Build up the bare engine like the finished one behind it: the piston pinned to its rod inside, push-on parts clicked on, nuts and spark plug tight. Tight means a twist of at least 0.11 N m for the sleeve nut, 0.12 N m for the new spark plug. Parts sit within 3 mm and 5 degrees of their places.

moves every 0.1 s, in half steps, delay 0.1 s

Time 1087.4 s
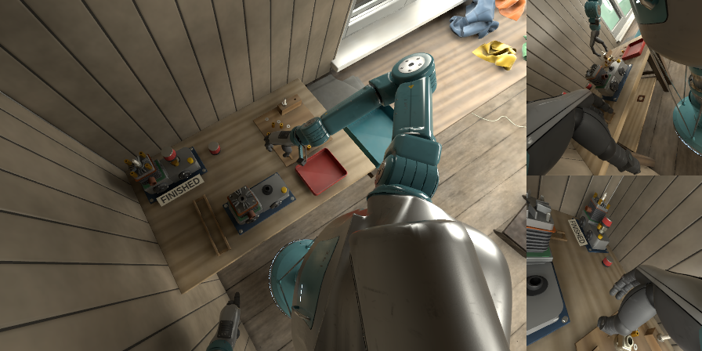C570 R503711353497600498414499551044t515518624i521576625m504578625e588632364 L470706216500600500497500400064t515507624i515400625m507456575e513693153

R518530558501570498500
R518530558500570497500
R518530558500570497500
R516530557501568498500
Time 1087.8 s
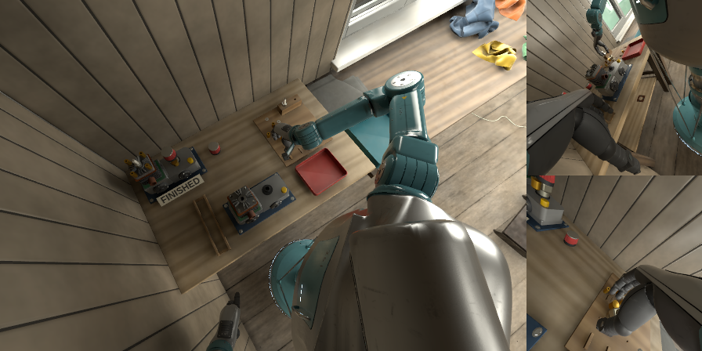C570 R507717364497600499445499583049t515515624i522579625m504580625e588644361 L470706216500600500497500400064t515507624i515400625m507456575e513693153

R516532557501568498500e474560482
R516530554500566497500
R514526550500560497500
R513520538501546498500
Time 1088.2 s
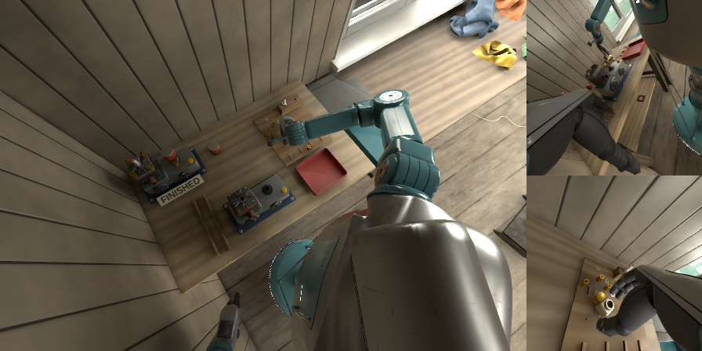C570 R511724377499600500498500600050t515514624i522579625m504580625e583657358 L470706216500600500497500400064t515507624i515400625m507456575e513693153

R509514527501532498500
R505508517501518498500
R501504508501510498500
hold
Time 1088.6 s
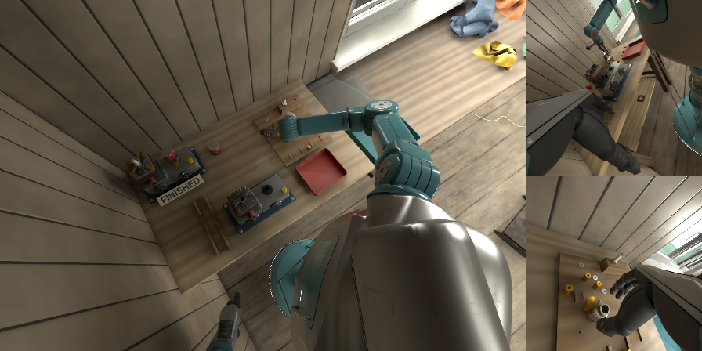C570 R513728383500600500523500597050t515514624i522579625m504580625e579663355 L470706216500600500497500400064t515507624i515400625m507456575e513693153

hold
hold
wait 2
R503510500
R503522500
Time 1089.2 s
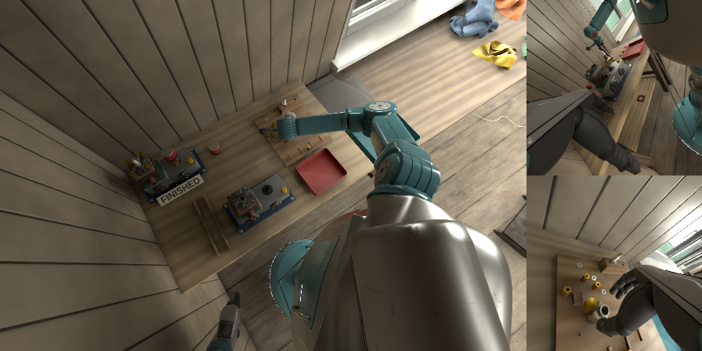C570 R513728384500600500525500597050t515514624i522579625m504580625e578663355 L470706216500600500497500400064t515507624i515400625m507456575e513693153

R503536500499500502500
R500540500
R500536500
R500526500
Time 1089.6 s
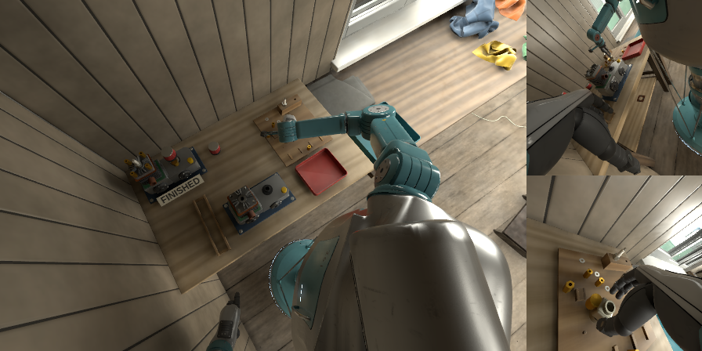C570 R513734384500600500525500597050t515514624i522579625m504580625e578666353 L470706216500600500497500400064t515507624i515400625m507456575e513693153

R500516500
R501510498
hold
hold
